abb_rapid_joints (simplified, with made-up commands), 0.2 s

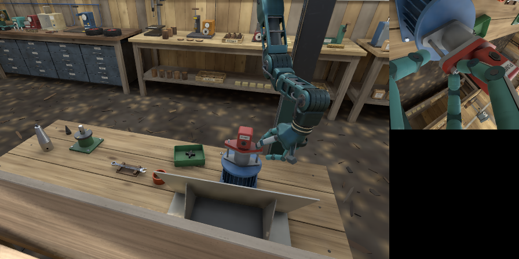R joints -114 35 61 -4 -98 131, -13 411 203, 67 -21 -71, 68 -22 70, 33, tips 0 -47 153, 12 7 152, -12 7 153. Torso joints 833. Base. Camera 3 1066 692, 29 -78 -56, -94 -34 -1
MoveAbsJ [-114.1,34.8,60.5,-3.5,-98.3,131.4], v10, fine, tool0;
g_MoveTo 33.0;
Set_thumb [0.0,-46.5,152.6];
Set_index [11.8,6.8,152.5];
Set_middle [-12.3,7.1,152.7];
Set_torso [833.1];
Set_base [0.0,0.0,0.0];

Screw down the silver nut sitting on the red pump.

MoveAbsJ [-110.6,40.9,48.9,-2.2,-93.3,147.1], v300, fine, tool0;
g_MoveTo 18.0;
Set_thumb [0.0,-46.7,153.2];
Set_index [6.2,4.0,149.7];
Set_middle [-4.4,2.1,148.7];
Set_base [0.1,0.0,0.0];
